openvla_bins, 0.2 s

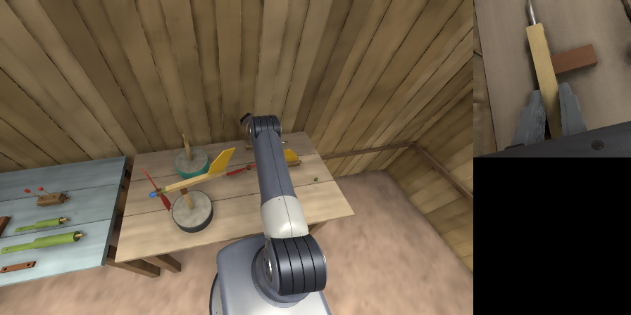R 179 -80 1072, 54 44 72, 19 77 -61, 17. Base. Head -12 52. Camera 809, 0 -62 -78

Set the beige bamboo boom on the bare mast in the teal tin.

128 127 127 128 128 128 0 128 128 128 128 128
